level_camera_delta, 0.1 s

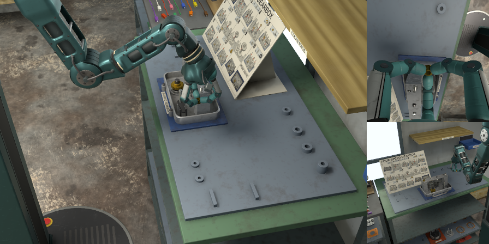R 35 919 1121, 0 100 0, -97 0 26, 10, tips 0 -13 135, 12 7 136, -11 6 135. Base. Camera 1941, -1 66 75, 100 1 0

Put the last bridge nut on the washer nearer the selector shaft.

R507501548500487500490t500506496i490494492m509494493 B500500500
